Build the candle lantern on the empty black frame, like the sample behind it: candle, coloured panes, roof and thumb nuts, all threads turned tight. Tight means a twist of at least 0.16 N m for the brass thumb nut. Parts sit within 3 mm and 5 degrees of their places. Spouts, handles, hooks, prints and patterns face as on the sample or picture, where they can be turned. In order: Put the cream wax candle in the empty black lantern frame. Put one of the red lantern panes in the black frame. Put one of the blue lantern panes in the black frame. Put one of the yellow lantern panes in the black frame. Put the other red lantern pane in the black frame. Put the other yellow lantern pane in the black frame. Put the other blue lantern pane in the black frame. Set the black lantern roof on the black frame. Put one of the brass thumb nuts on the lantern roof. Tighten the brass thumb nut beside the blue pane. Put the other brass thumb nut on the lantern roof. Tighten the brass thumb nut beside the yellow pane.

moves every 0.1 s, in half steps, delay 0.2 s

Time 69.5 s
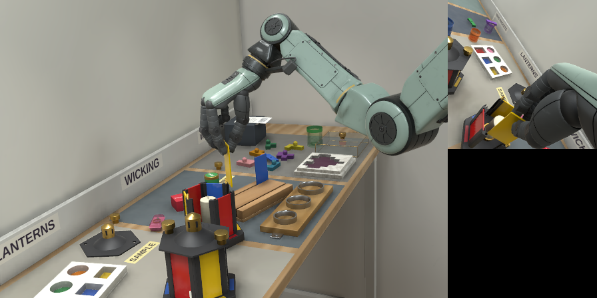C517 R494589538492600497403491478000t520546648i531563650m508563649r486551568e573569487

R500536500
R500550500
R500558500
R500560500
R500556500
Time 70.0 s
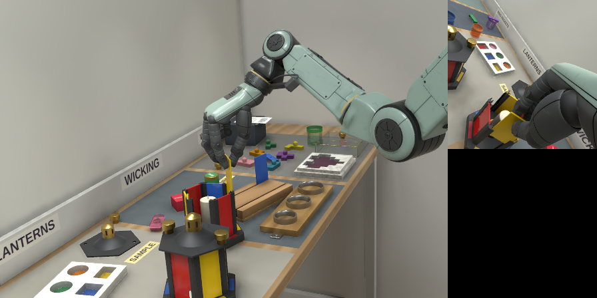C517 R494600538491600497403490478000t520546648i531563650m508563650r486551568e575572484

R500548500
R500536500
R500522500
R502510499
hold
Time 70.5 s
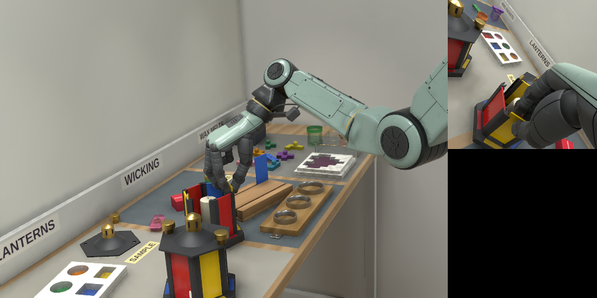C517 R494613538491600497403490478000t520546648i531563650m508563650r486551568e576574482

R500500500
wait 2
R500500500t501510497i499495498m500496498
R500502500t500503499i500498499m500499499
Rt500499500i500501500m500501500
hold
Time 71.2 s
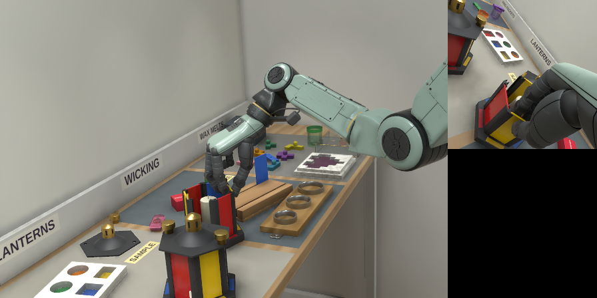C517 R494614538491600497403490478000t520546648i531563650m508564650r486551568e576574482

Rt500499500i500501500m500501500
R500500500i500501500
R500494500t500497500i500503500m500503500
R500484500t500493500i500508500m500508500r500499503
R500466500500504500500i500508500r500498507
R502452503500508500500t500497500r500497508
R505452516500518500500r500499507
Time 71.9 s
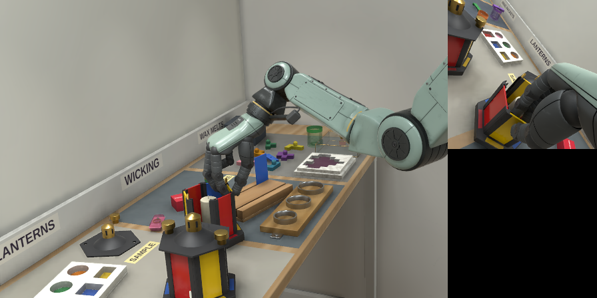C517 R494611538491600497403490478011t519540648i531570650m508571650r486551569e576574482

R510458531499526498500r500499505
R519474552499530498500r500500503
R524488572502534499500
R527496580502534499500r500500501
R527500580502534499500
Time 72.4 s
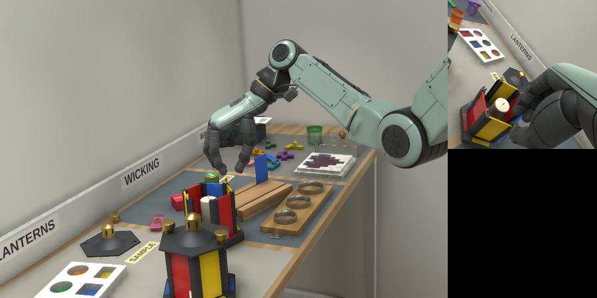C517 R497601548491600499400491500016t519538648i531573650m508573650r486548579e577573485

R529502579502534499500
R530500581501534497500
R528500582501534497500
R528500582502534499500
R528500582502536499500
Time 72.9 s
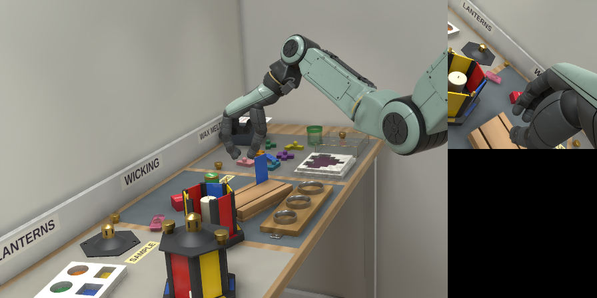C517 R505601570493600501406493533016t519538648i531573650m508573650r486548580e579568492

R527500580502536499500
R526502578502534499500
R525506574502530499500
R520520558502524499500
R513534539502518499500
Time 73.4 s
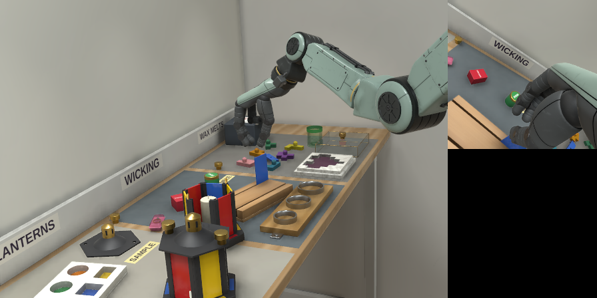C517 R513601593495600503421494562016t519538648i531573650m508573650r486548580e579560501

R506536517
R500528504
R500516500
hold
hold
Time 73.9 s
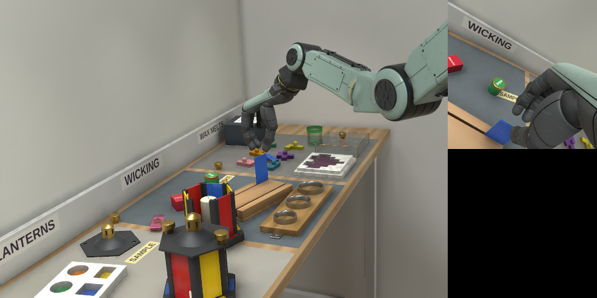C517 R515609600496600504428494569016t519538648i531573650m508573650r486548580e579558503

R499504498
R499510498
R500518500
R500522500
R500524500
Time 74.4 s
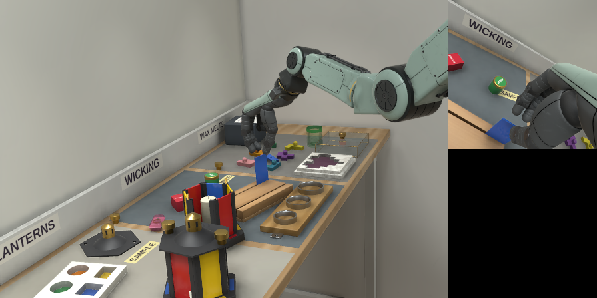C517 R515610600496600504428494569016t519538648i531573650m508573650r486548580e579558502

R499524498
R499518498
R499512498
R500506500
hold
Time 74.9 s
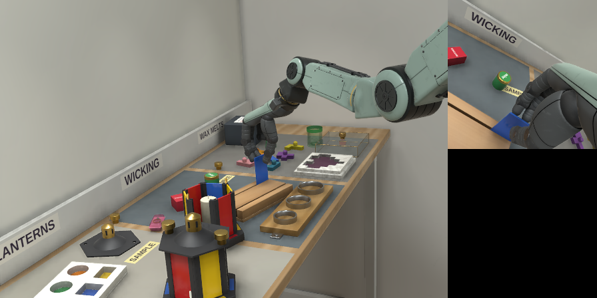C517 R515616600496600504428494569016t519538648i531573650m508573650r486548580e579558502

hold
Ri500498500m500498500
Rt500504501i500495500m500495500
Ri500494500
Rt500504500i500494500m500495500
Rt500506500i500494500m500495500
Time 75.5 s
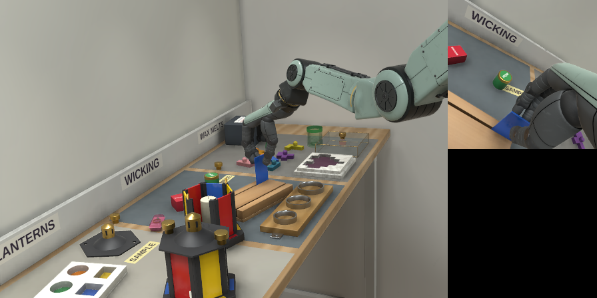C517 R515617600495600504428494569011t519540649i531570650m508570650r486548580e579558502

Rt500506500i500494500m500495500
Rt500505500m500495500
Rt500503499i499497499m500499499
Rt501509497i498496498m499497498r500500498
Rt502515494i498493497m499495496r500500496
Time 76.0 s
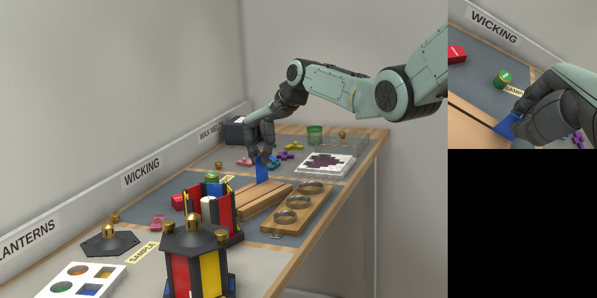C517 R515617600495600504428494569000t519545650i531563651m509564650r486548580e579558502

R500498500t502516494m499493496
R500492500i498492497m499492497r500500496
R500482500500502500500r500500497
R500466500500504500500r500500497
R500448500500506500500r500501497
